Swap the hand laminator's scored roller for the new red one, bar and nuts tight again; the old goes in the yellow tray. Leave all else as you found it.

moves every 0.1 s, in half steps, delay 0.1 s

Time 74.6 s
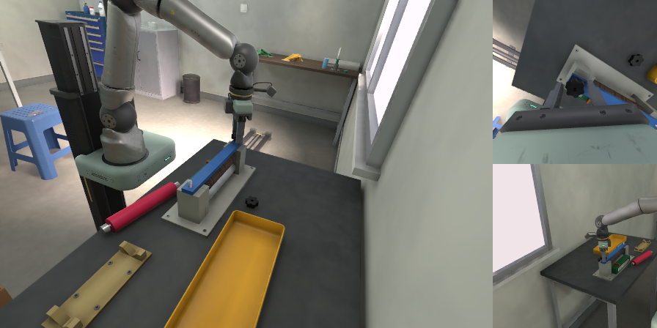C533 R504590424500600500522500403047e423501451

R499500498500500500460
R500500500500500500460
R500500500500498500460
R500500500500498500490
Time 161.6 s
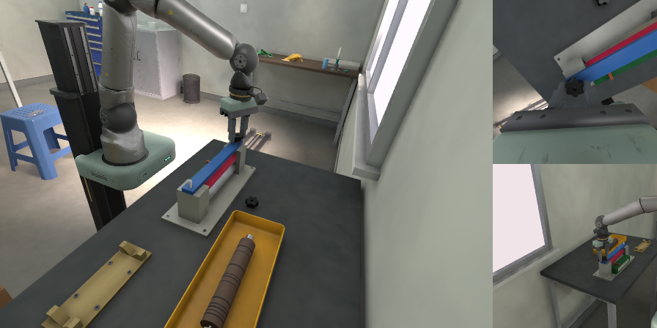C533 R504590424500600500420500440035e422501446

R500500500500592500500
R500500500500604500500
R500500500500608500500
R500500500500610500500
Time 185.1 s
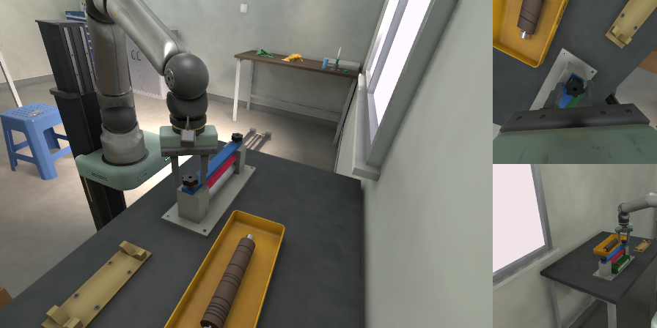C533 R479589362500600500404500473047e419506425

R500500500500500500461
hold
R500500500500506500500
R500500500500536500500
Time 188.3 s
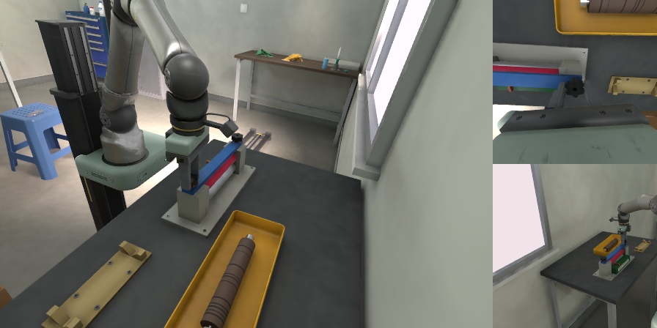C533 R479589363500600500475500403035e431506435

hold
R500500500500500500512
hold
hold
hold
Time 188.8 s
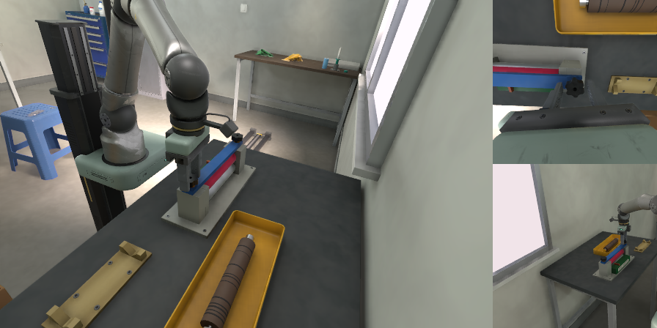C533 R479589363500600500475500403047e431506435

R500500500500494500500
R500500500500466500500
R500500500500432500500
R500500500500408500500
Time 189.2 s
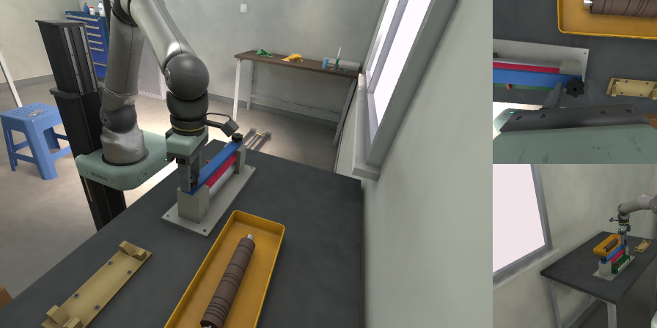C533 R479589363500600500493500400047e430506435

R500500500500396500500
R500500500500392500500
R500500500500392500500
R500500500500390500500
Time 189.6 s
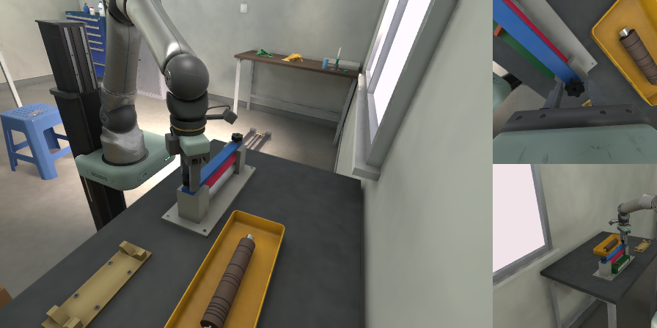C533 R479590363500600500566500425047e428506433

R500500500500390500500
R500500500500390500500
R500500500500392500500
R500500500500392500500
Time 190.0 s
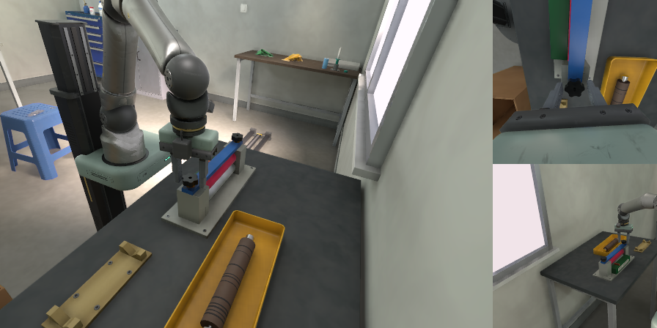C533 R479589363500600500600500499047e426506431

R500500500500390500500
R500500500500390500500
R500500500500392500500
R500500500500390500500
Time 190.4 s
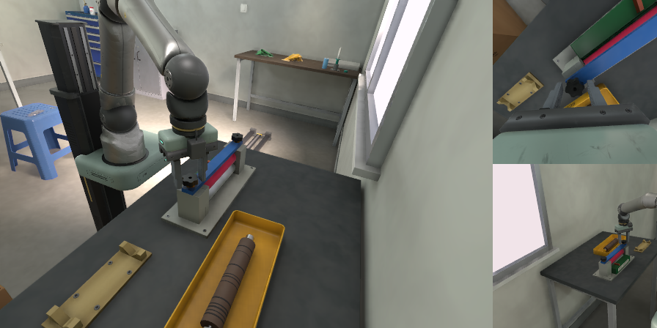C533 R479589363500600500575500566047e425505430

R500500500500390500500
R500500500500390500500
R500500500498392501500
R500500500498392501500
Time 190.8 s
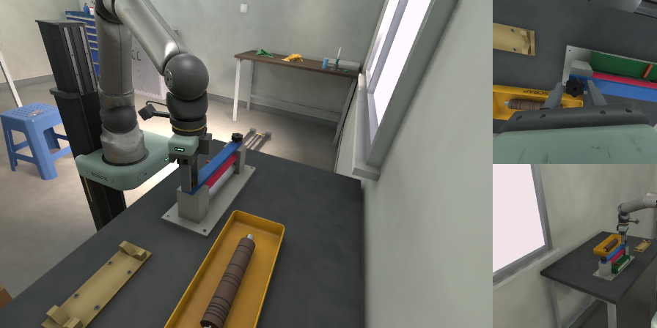C533 R479589363500600500501500600047e423505428

R500500500500390500500
R500500500500390500500
R500500500500390500500
R500500500500392500500
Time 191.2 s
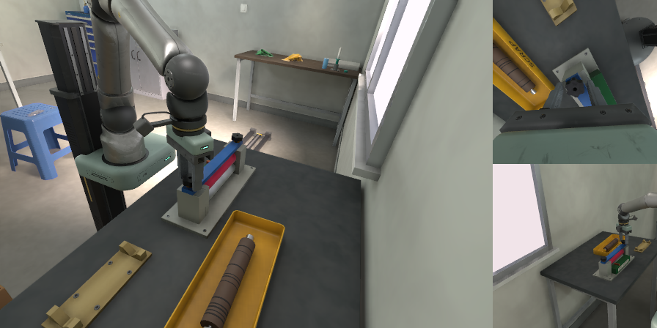C533 R479589363500600500420500560047e420505427

R500500500500394500500
R500500500500402500500
R500500500500418500500
R500500500500452500500
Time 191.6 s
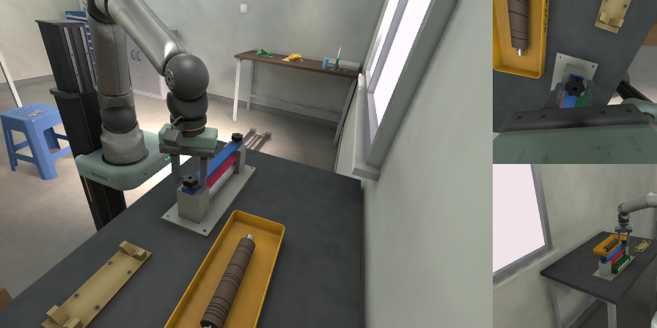C533 R479589363500600500400500495047e419506425

R500500500500484500500
hold
R500500500500500500460
R500500500500502500460
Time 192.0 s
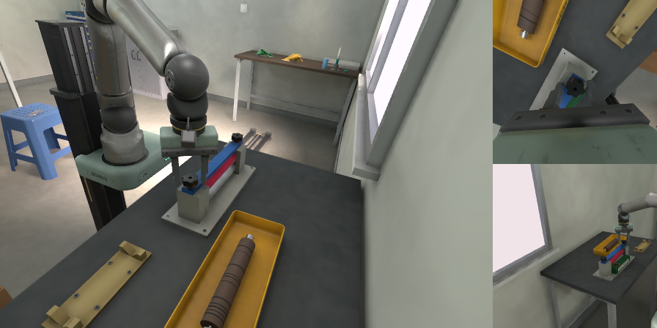C533 R479589363500600500404500473047e419506425

R500500500500502500461
hold
R500500500500506500500
R500500500500534500500
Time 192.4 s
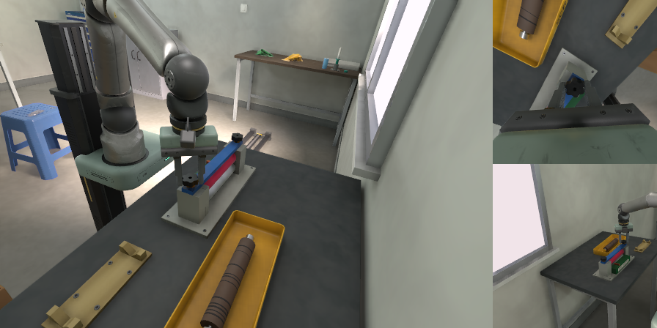C533 R479589363500600500403500474035e419506425

R500500500500568500500
R500500500500590500500
R500500500500604500500
R500500500500608500500
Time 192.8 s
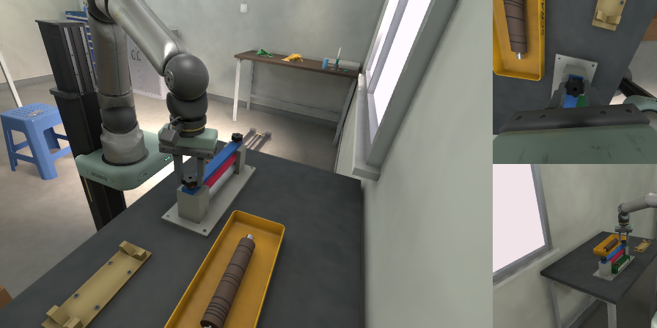C533 R479589363500600500404500528035e420506426

R500500500500610500500
R500500500500610500500
R500500500500610500500
R500500500500608500500
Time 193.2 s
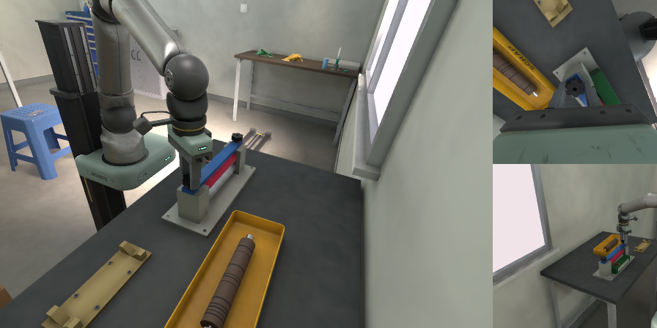C533 R479590363500600500457500590035e422505428

R500500500500610500500
R500500500500610500500
R500500500500610500500
R500500500500608500500
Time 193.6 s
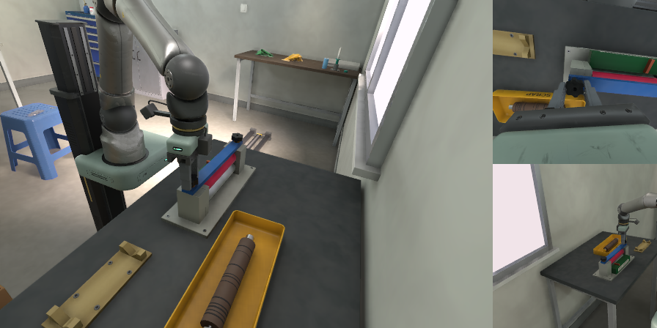C533 R479590363500600500538500592035e424505430

R500500500500610500500
R500500500500610500500
R500500500500610500500
R500500500500610500500
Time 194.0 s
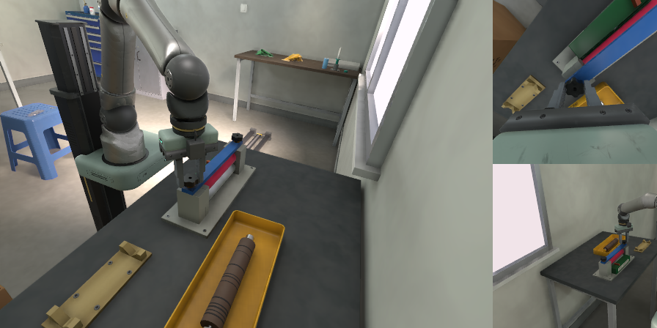C533 R479590363500600500590500543035e426506431

R500500500500610500500
R500500500500608500500
R500500500500610500500
R500500500500610500500
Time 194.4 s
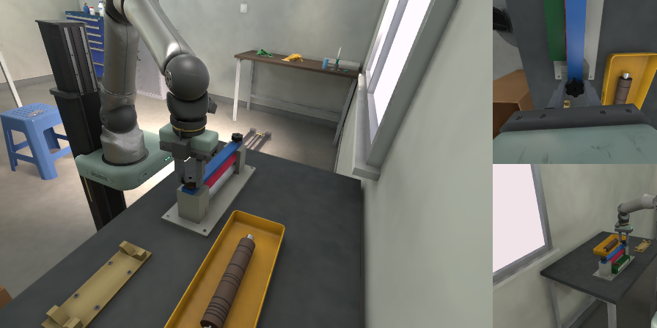C533 R479590363500600500588500453035e429506433

R500500500500610500500
R500500500500610500500e504500505
R500500500500608500500
R500500500500596500500
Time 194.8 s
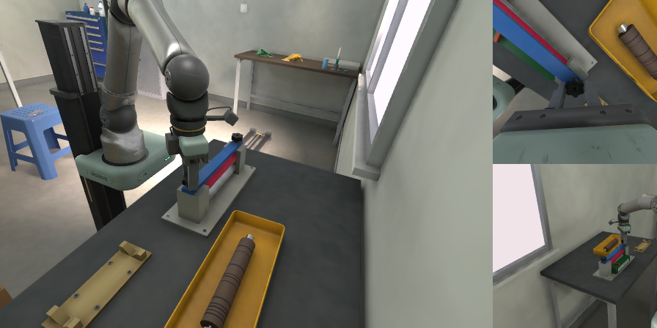C533 R479590363500600500533500406035e430506434

R500500500500580500500
R500500500500548500500
hold
R500500500500502500500
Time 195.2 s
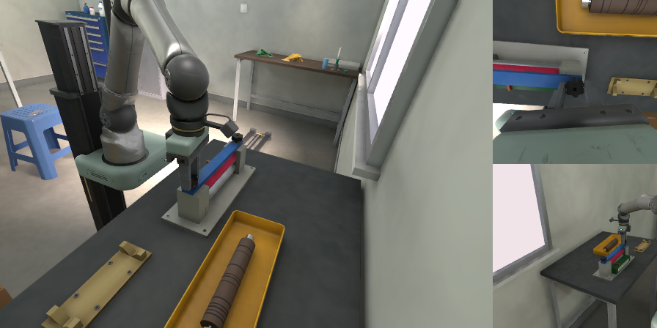C533 R479590363500600500476500403035e431506435

hold
R500500500500500500512
hold
hold
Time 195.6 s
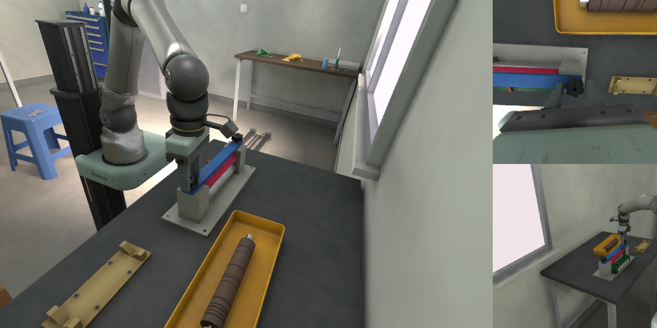C533 R479590363500600500475500403047e431506435

hold
R500500500500494500500
R500500500500466500500
R500500500500432500500
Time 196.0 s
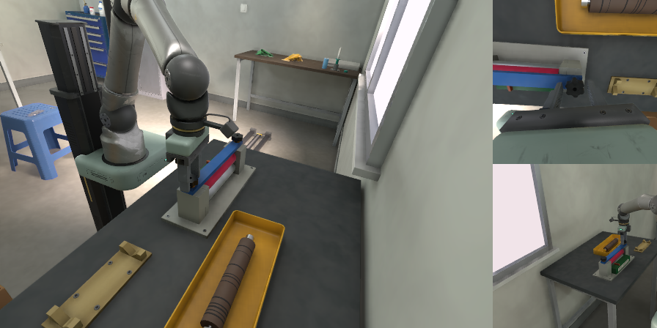C533 R479590363500600500486500401047e431506435

R500500500500410500500
R500500500500396500500
R500500500500392500500
R500500500500392500500
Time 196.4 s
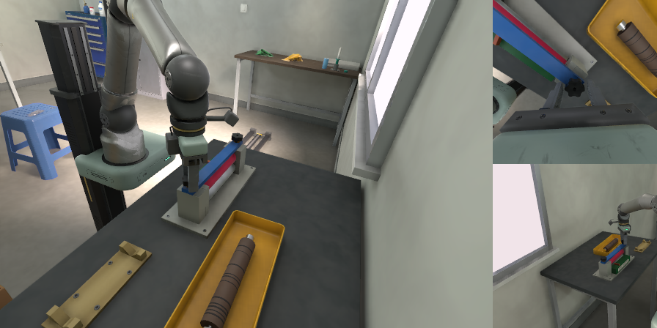C533 R479590363500600500558500418047e429506433

R500500500500390500500
R500500500500390500500
R500500500500390500500
R500500500500390500500
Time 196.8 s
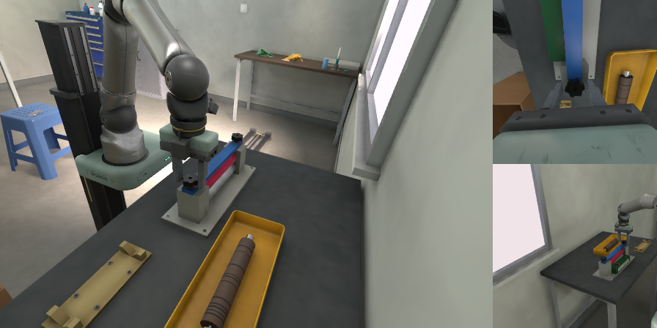C533 R479590363500600500598500478047e427506432

R500500500500392500500
R500500500500392500500
R500500500500390500500
R500500500500390500500
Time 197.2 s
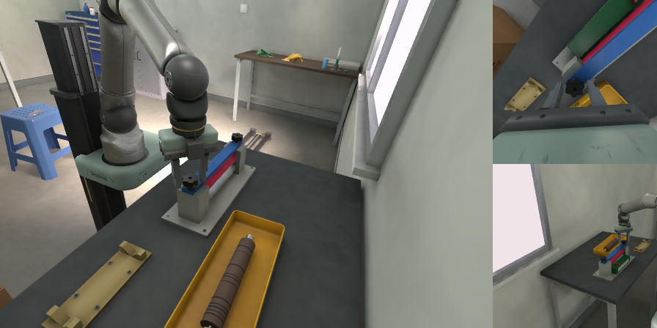C533 R479590363500600500582500558047e425505431

R500500500500390500500
R500500500500390500500
R500500500500390500500
R500500500500392500500
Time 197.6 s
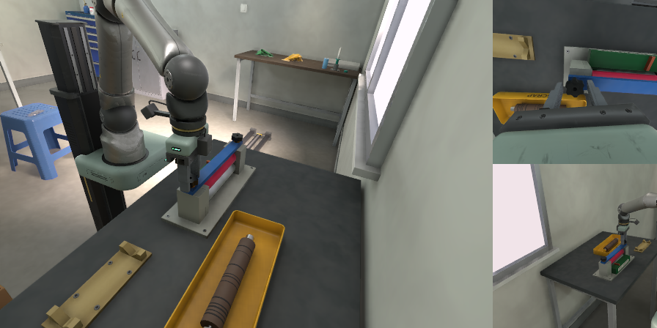C533 R479590363500600500501500600047e423505428

R500500500500392500500
R500500500498390501500
R500500500498390501500
R500500500500390500500
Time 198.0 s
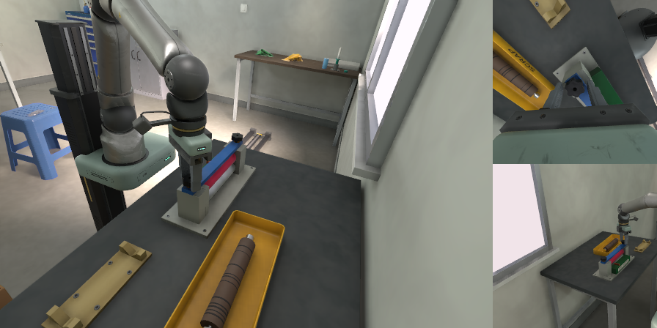C533 R479590363500600500426500568047e421505427

R500500500500392500500
R500500500500394500500
R500500500500402500500
R500500500500418500500
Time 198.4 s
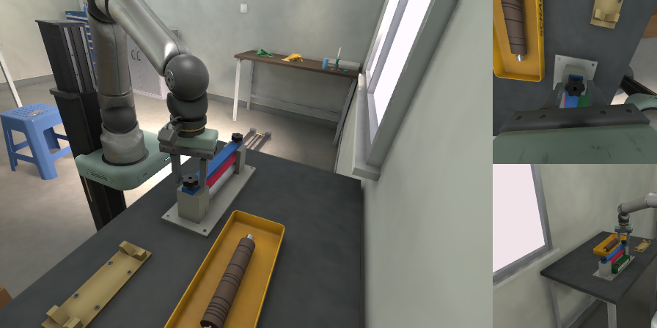C533 R479590363500600500400500495047e419506425

R500500500500452500500
R500500500500484500500
hold
R500500500500500500460
